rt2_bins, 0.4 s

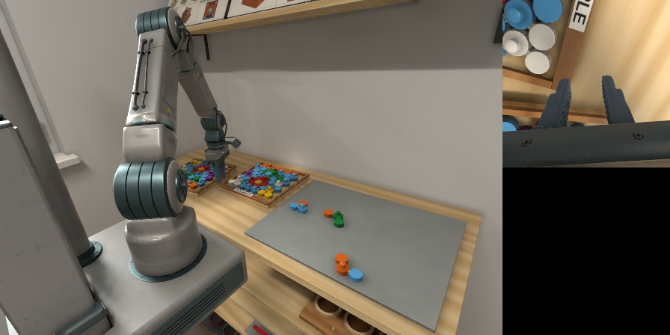R 441 286 76, -1 1 -100, -91 -42 0, 33. Base. Camera -123 -471 524, 63 66 -41, 69 -72 -9

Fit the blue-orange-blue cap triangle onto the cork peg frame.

0 146 47 128 128 128 95 180 128 128 128
